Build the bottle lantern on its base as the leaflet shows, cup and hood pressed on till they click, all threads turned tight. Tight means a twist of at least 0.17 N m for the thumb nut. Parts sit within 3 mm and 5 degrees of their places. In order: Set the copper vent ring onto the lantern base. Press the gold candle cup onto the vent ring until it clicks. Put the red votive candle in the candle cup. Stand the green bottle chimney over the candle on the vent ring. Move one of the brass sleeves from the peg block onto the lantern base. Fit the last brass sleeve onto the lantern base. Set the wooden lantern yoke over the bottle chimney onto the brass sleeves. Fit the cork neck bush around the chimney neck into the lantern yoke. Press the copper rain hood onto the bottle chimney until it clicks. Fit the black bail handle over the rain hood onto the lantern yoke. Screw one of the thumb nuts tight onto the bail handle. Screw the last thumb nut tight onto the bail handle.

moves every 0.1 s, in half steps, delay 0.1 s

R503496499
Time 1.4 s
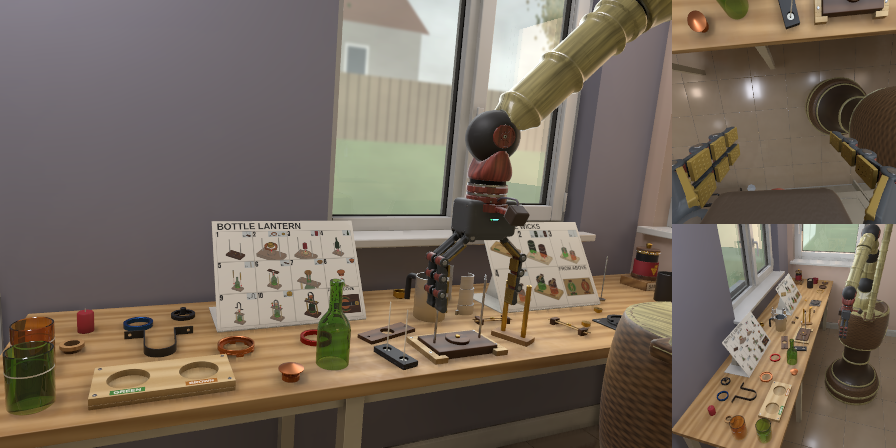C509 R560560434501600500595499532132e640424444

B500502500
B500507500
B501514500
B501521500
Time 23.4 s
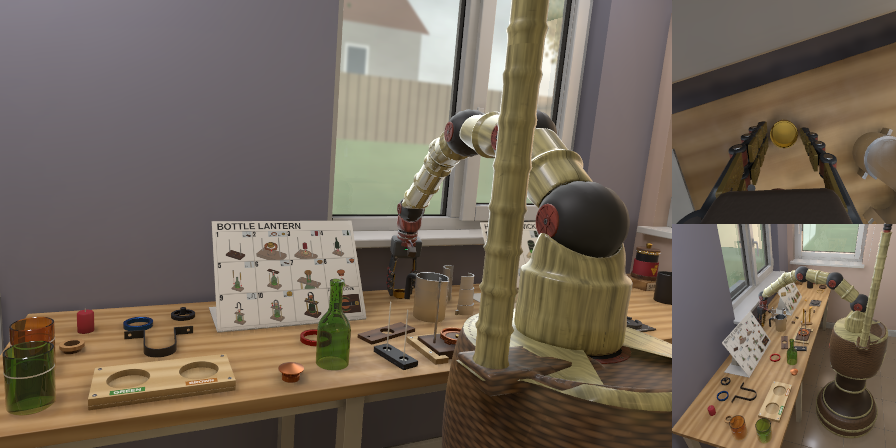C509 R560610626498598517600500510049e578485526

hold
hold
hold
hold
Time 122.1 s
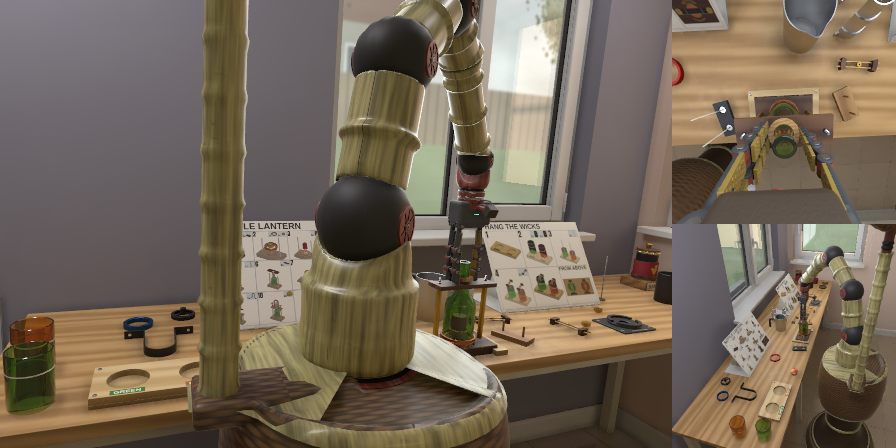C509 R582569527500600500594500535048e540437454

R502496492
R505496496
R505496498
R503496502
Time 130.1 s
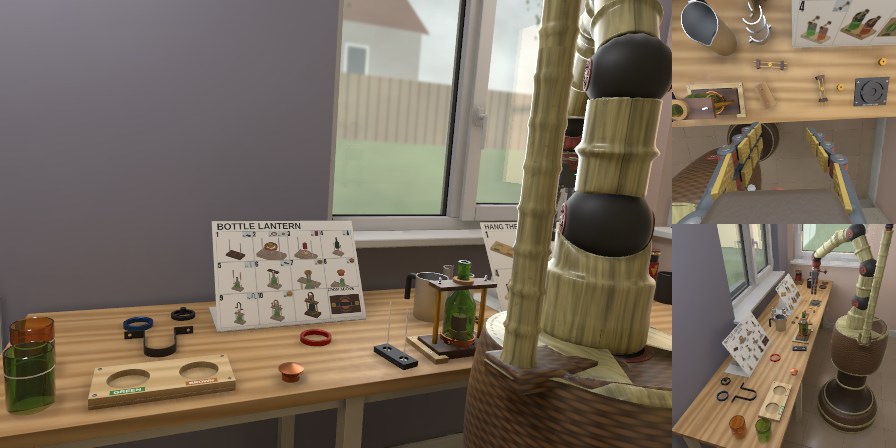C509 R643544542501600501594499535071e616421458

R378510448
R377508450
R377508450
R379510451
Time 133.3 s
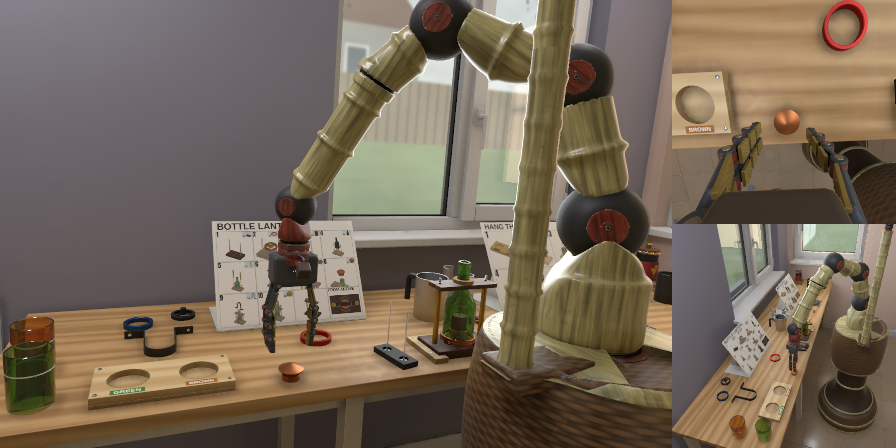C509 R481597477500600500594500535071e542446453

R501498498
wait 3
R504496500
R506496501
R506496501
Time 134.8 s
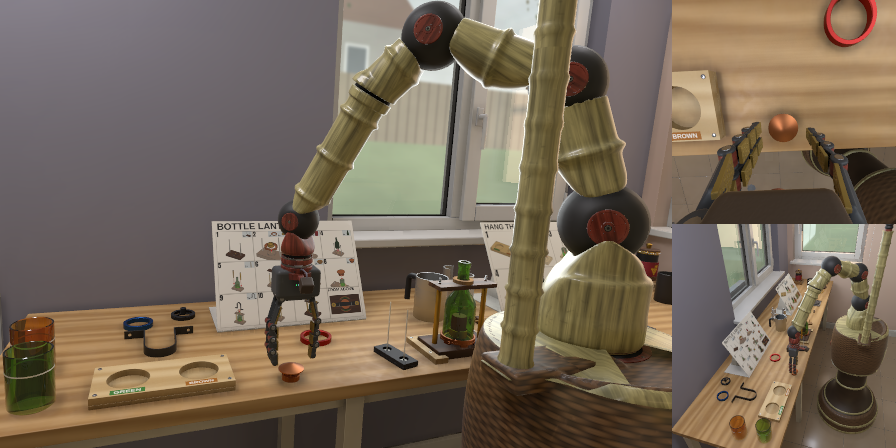C509 R483605479500600500594500535071e540450455

R503530499
R503512499
hold
hold
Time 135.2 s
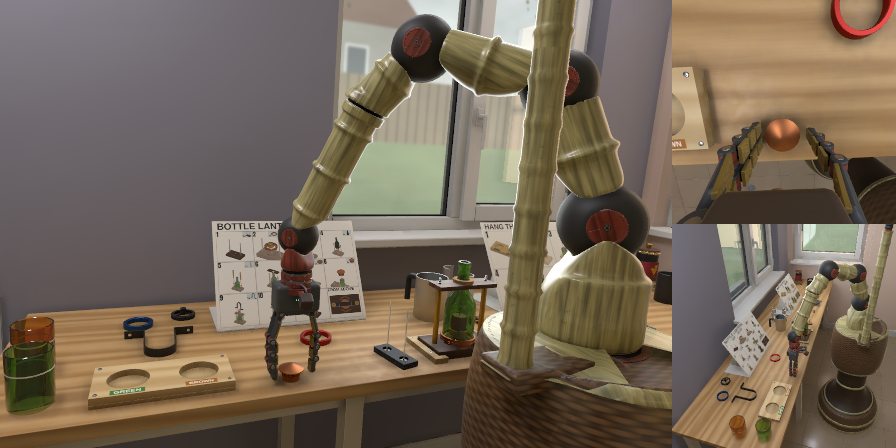C509 R483611479500600500594500535071e536455457

R501496498500502500470
R501496498
R501496498500500500500
R503496499
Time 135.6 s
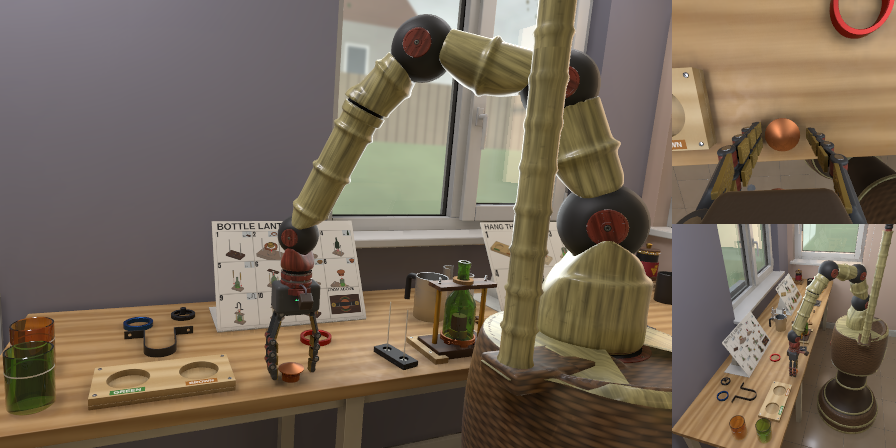C509 R483611479500600500594500534071e536455457

hold
hold
hold
hold
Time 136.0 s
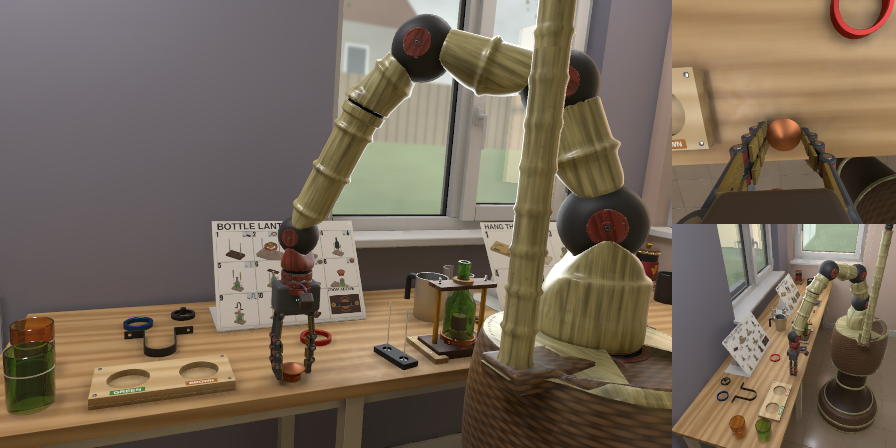C509 R483611479500600500594500535052e536455457

hold
hold
hold
hold
R503476499
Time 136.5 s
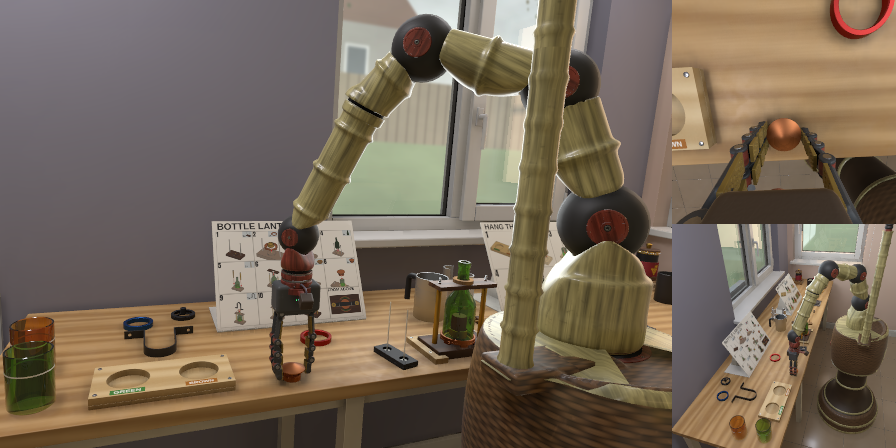C509 R483611479500600500594500535051e536455457

R503450499
R500416500
R501394498
R500374500
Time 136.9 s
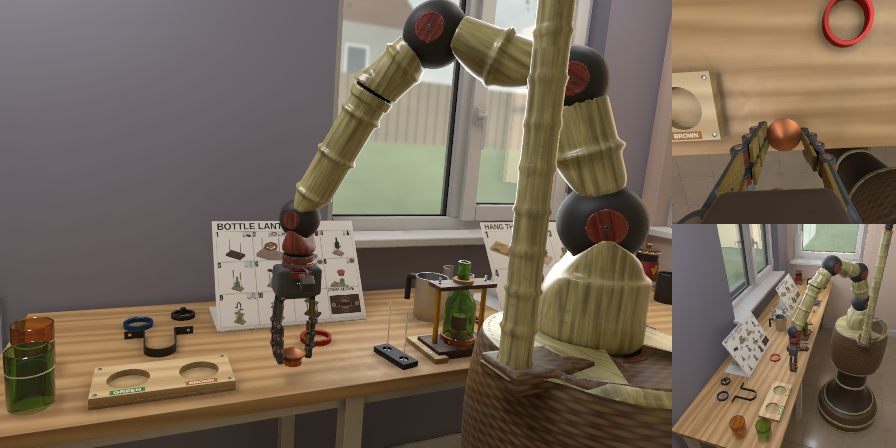C509 R483600479500600500594500535051e540449455

R506368501
R517368507
R532372516
R555384528
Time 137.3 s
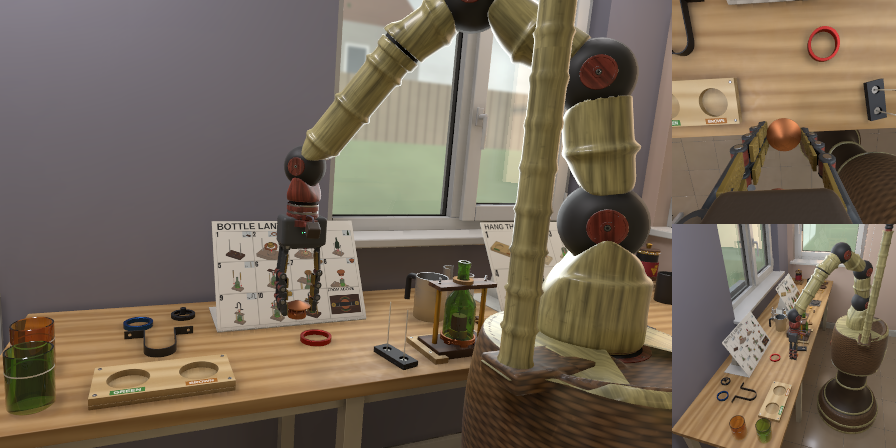C509 R486571480499600500594500535051e558432449

R578400537
R598424546
R611446551
R618466555
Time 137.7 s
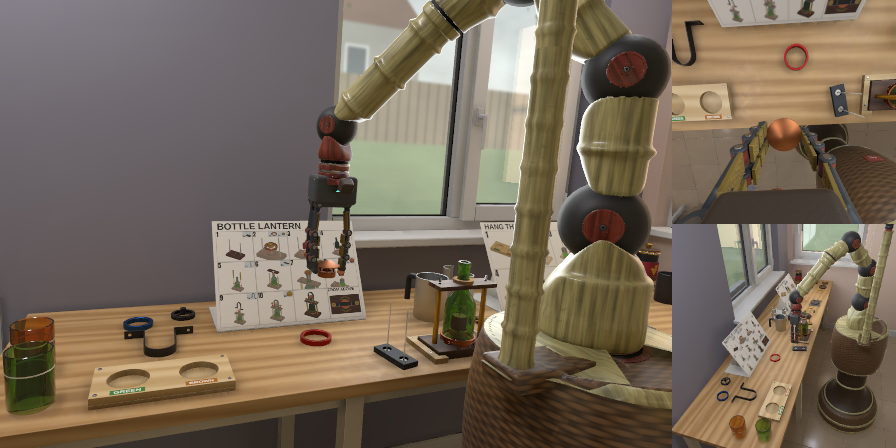C509 R504555489499600499594501535051e577423446

R620476556
R622482557
R624482557
R624482557
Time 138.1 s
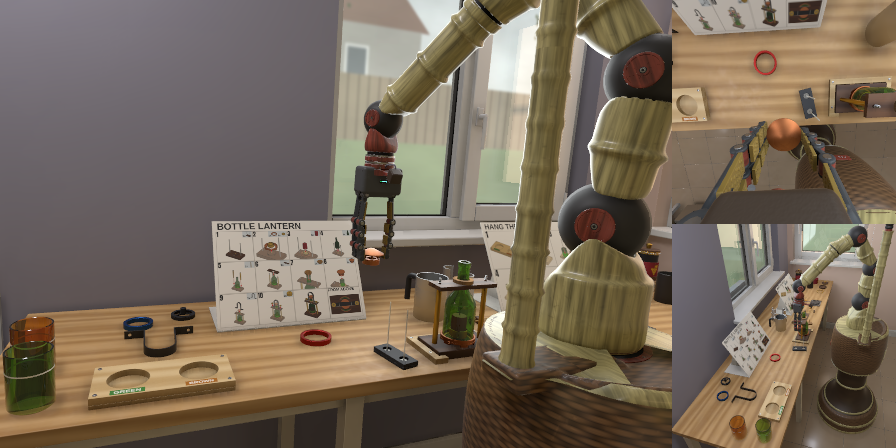C509 R529551501499600499594501535051e590419443

R624482557
R624484557
R624484557
R623484559
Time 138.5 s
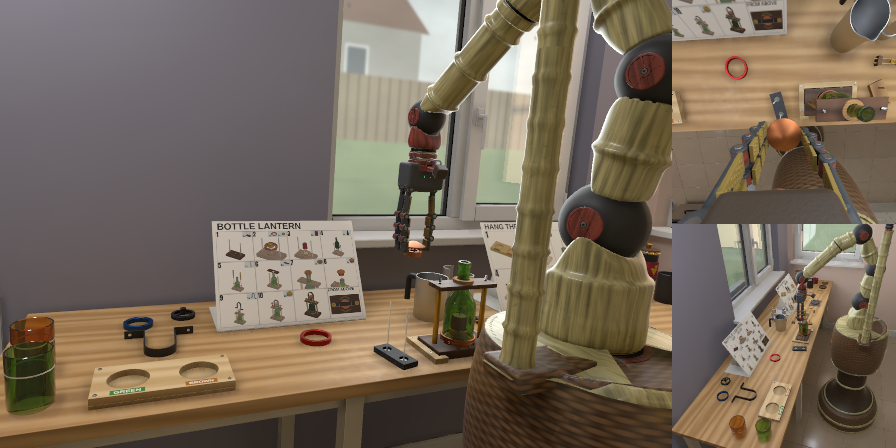C509 R550548511499600499594502535051e597418441

R622484557
R618484555
R610488550
R581508536
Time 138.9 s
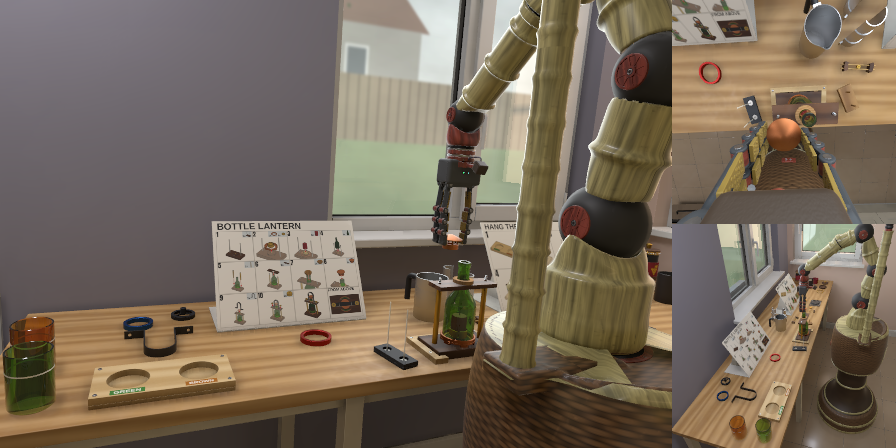C509 R574545523498600499594502535051e602418441

R548530520
R521534507
R506526501
R501512498
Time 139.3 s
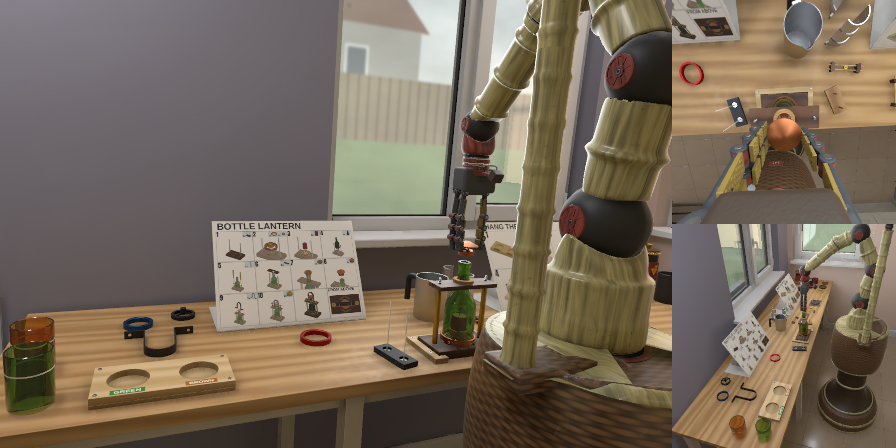C509 R583551527500600499594500535051e602419446

hold
hold
hold
hold
R503502499
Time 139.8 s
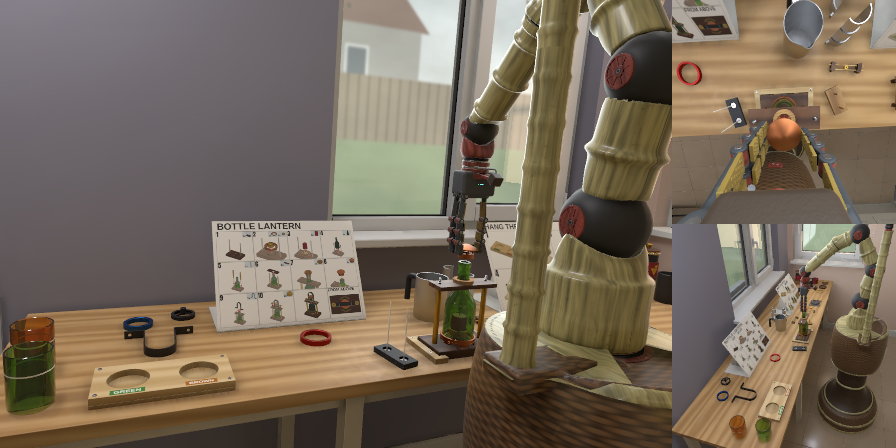C509 R583552527500600500594500535051e602419447

R501504498
R502508497
R502508497
R504506497
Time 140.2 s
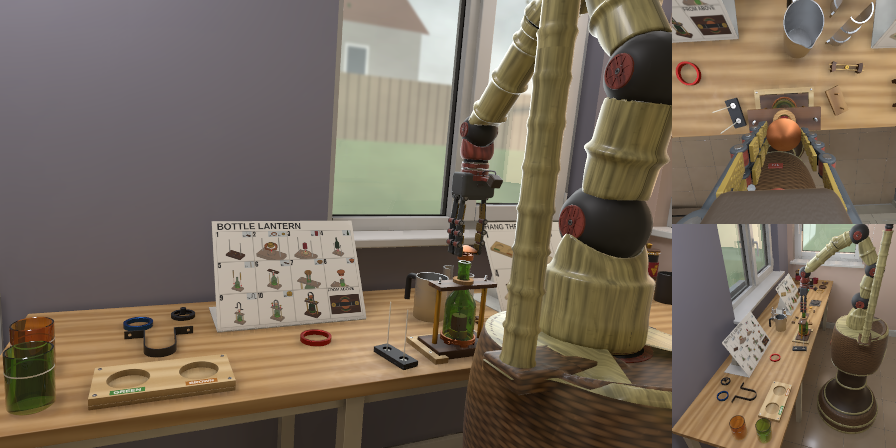C509 R583553527500600500594500535051e602419447

R503504499
R503504499
R501504498
R501506498
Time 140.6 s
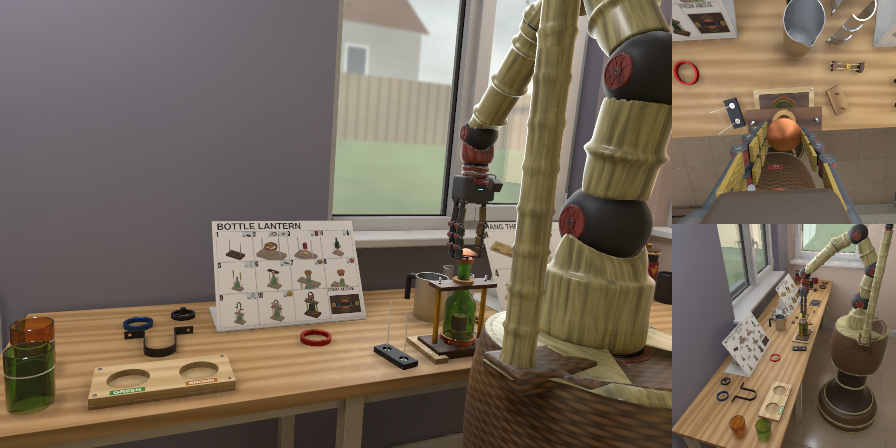C509 R583555527500600500594500535051e601420449

R501506498
R503506499
R504504497
hold
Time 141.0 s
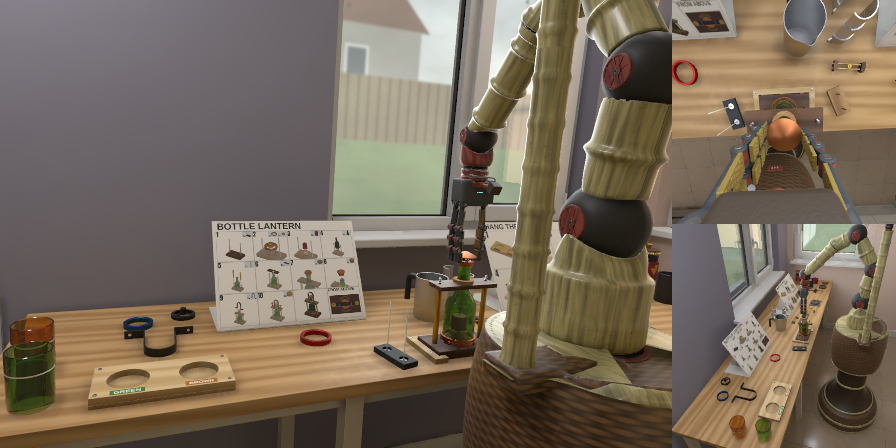C509 R583557527500600500594500535051e601420450

hold
R501504498
R501508498
R502510497
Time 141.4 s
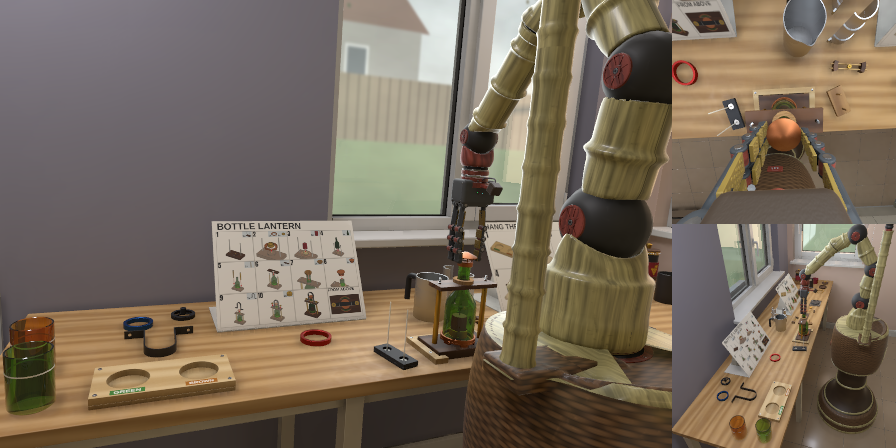C509 R583557527500600500594500535051e601420450

R504514497
R503516499500500500500
R503520499
hold
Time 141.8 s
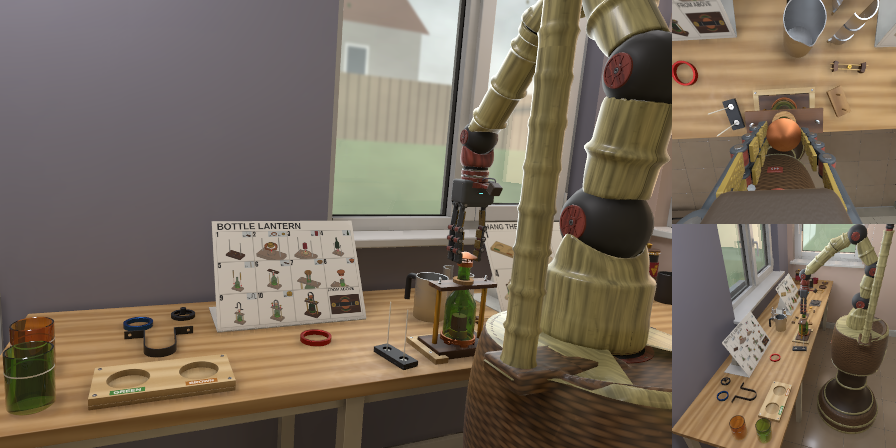C509 R583557527500600500594500535051e601420450

hold
R502508497
R503500499498500499517
R503498499
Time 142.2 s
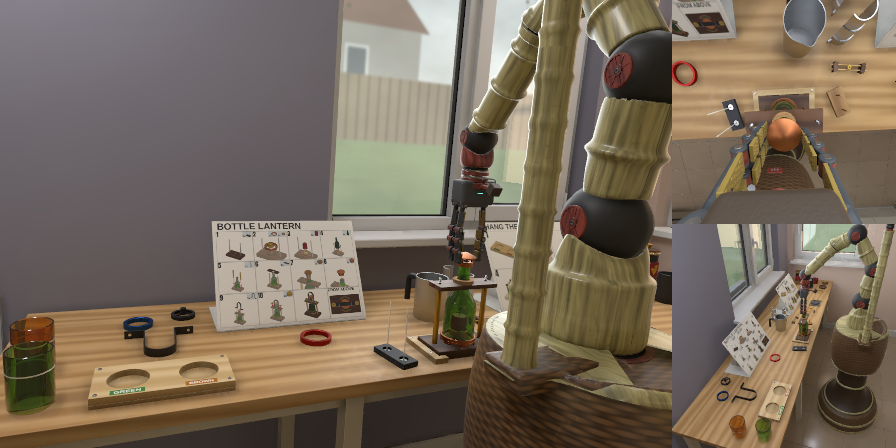C509 R583557527500600500594500535051e601420450

hold
R503498495
hold
hold
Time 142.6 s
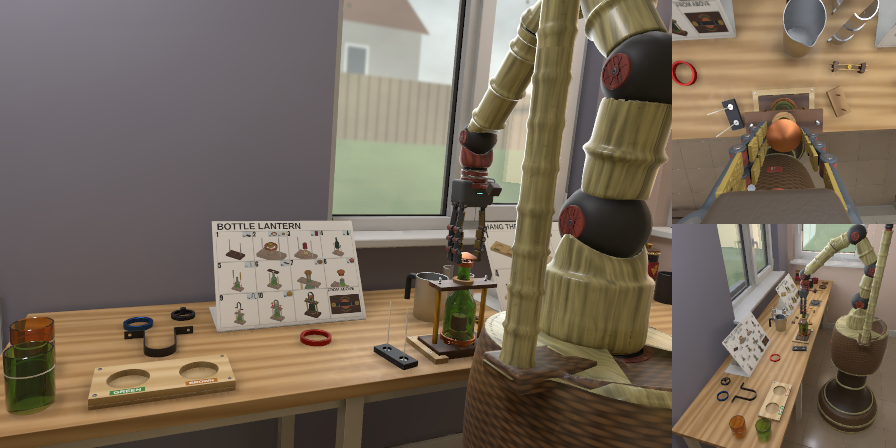C509 R583557527500600500594500535056e601420450

hold
hold
hold
hold
R501476498
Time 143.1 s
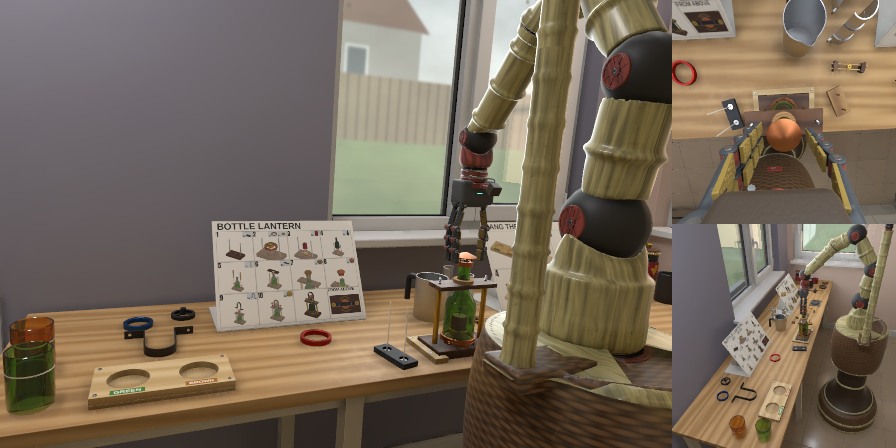C509 R583557527500600500594500535068e601420450

R495454497502502501530
R461446496505506507500
R421458490507514516500
R388476488510524519500
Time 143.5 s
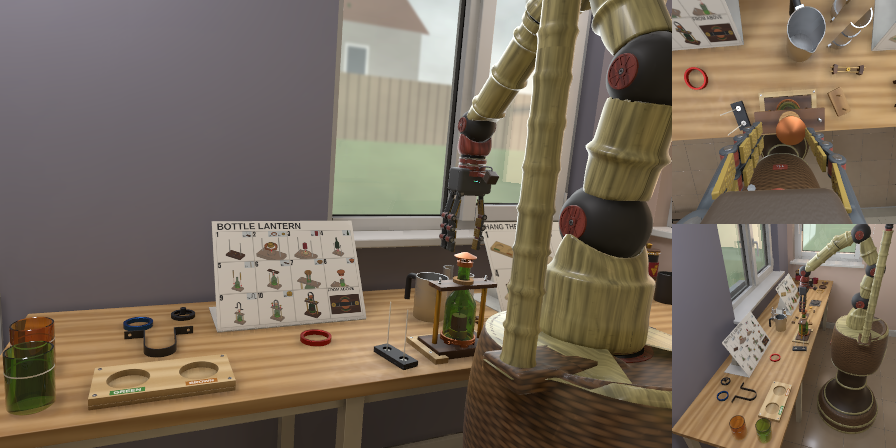C509 R577550526497600502595502532069e602419445

R373488486513532521500
R366498485518540521500
R369502484518546521500
R381502484517546523500
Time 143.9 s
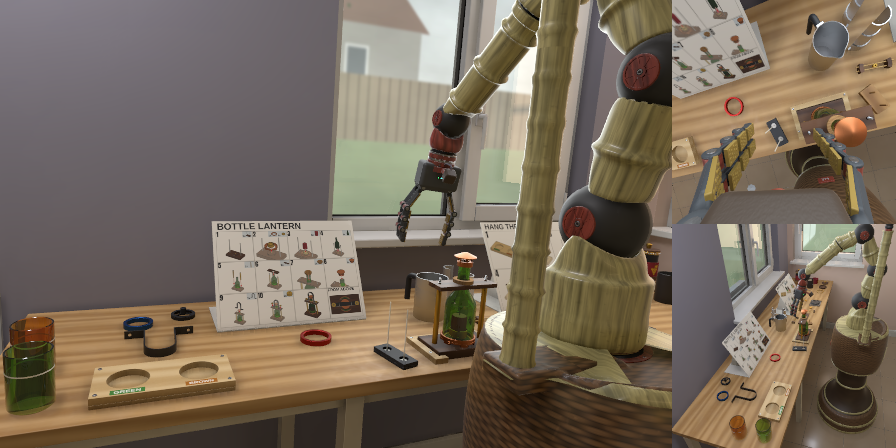C509 R551548524487598515599512508097e600418440

R393502486515546527500
R401502488513544530500
R404502488512542536500
R405502486510540540500
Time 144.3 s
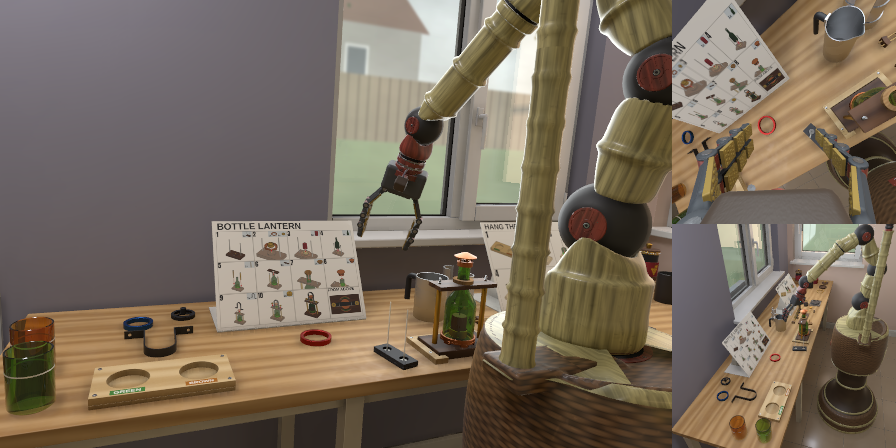C509 R527549522477591533591532475098e597420439

R403502485503540548500
R400500486498538554500
R401502484493534558500
R401502484488532562500
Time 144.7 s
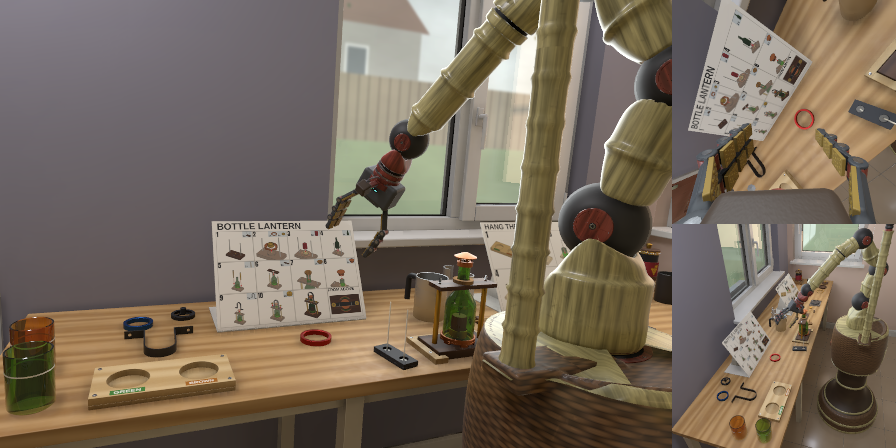C509 R509550520461582542569556455098e595424439

R404502483483532564500
R405502486480532564500
R403504485478532563500
R405502486479534562500
